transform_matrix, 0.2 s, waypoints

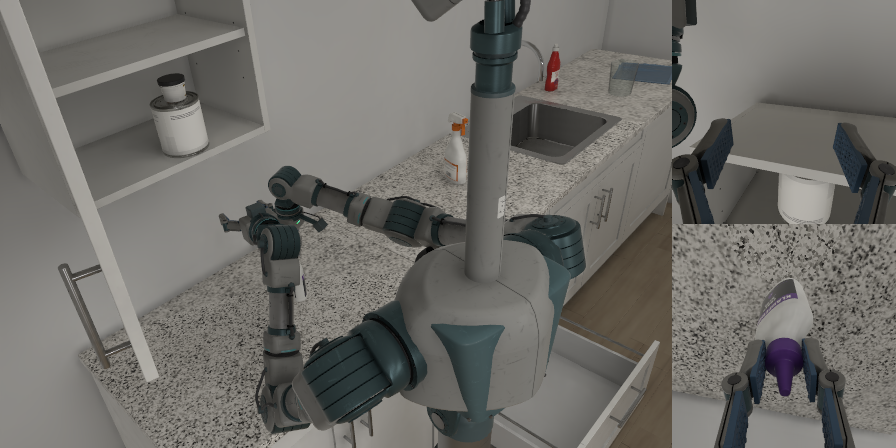R 652 -29 949, 6 3 -100, -49 87 0, 29. L 599 106 1163, 98 -9 -17, 9 100 0, 80. Base. Camera -462 531 1842, 71 -45 -55, -58 -81 -9
right matrix: -0.867 -0.494 0.060 0.652 -0.494 0.869 0.029 -0.029 -0.066 -0.005 -0.998 0.949; gripper: 0.029
left matrix: -0.170 0.093 0.981 0.599 0.014 0.996 -0.092 0.106 -0.985 -0.002 -0.171 1.163; gripper: 0.080
base: 0.000 0.000 0.000

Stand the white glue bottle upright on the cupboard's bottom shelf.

right matrix: -0.867 -0.495 0.060 0.651 -0.494 0.869 0.028 -0.029 -0.066 -0.006 -0.998 0.950; gripper: 0.023
left matrix: -0.208 0.162 0.965 0.593 0.027 0.987 -0.160 0.091 -0.978 -0.007 -0.209 1.106
